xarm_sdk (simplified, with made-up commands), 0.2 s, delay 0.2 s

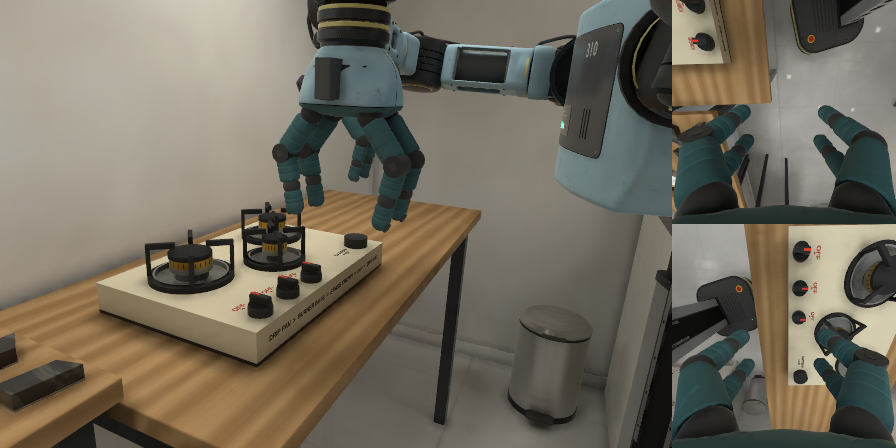R 443 0 250, 1 1 -100, 97 -25 1, 70, tips 18 -44 131, 19 43 131, -19 43 131, -19 -43 131. L 369 264 262, 0 -1 -100, -96 28 0, 70, tips 19 43 131, 19 -43 131, -19 -43 131, -19 43 131. Base. Camera 289 671 361, 20 -94 -28, -97 -22 3
right.set_servo_cartesian([443.5, 0.3, 250.3, 179.6, -0.4, 75.3])
right.set_gripper_position(532)
right.move_thumb(18.3, -43.6, 130.8)
right.move_index(18.6, 42.6, 131.2)
right.move_middle(-18.6, 42.7, 130.9)
right.move_ring(-18.6, -42.7, 130.9)
left.set_servo_cartesian([368.7, 264.4, 261.9, -179.7, -0.4, -106.2])
left.set_gripper_position(530)
left.move_thumb(18.7, 43.1, 130.9)
left.move_index(18.6, -42.8, 131.1)
left.move_middle(-18.6, -43.0, 130.9)
left.move_ring(-18.6, 42.9, 131.0)
base.move(0.0, 0.0, 0.0)

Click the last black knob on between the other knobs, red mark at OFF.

right.set_servo_cartesian([439.3, -1.9, 261.1, 179.9, -0.1, 75.3])
right.set_gripper_position(535)
right.move_thumb(18.3, -43.7, 130.6)
right.move_index(18.6, 43.3, 131.0)
right.move_middle(-18.6, 42.5, 130.9)
right.move_ring(-18.6, -42.5, 131.2)
left.set_servo_cartesian([368.8, 264.5, 261.2, -179.8, -0.3, -106.2])
left.set_gripper_position(532)
left.move_thumb(18.7, 43.3, 130.9)
left.move_index(18.6, -43.5, 131.0)
left.move_middle(-18.6, -43.3, 130.9)
left.move_ring(-18.6, 43.3, 131.0)
base.move(0.0, -0.2, 0.0)
